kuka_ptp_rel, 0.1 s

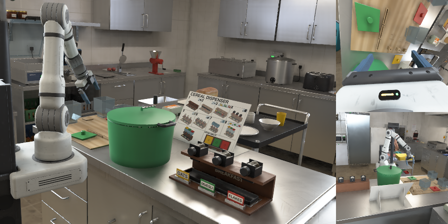R joints -55 6 123 -39 32 142, 397 346 260, 51 13 -85, 70 52 49, 110. Torso joints 589. Base. Camera -387 -1312 641, 60 76 -25, 79 -61 5

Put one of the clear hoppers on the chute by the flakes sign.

PTP_REL {A1 -2.80, A2 3.57, A3 -3.37, A4 -2.39, A5 1.89, A6 -0.81}
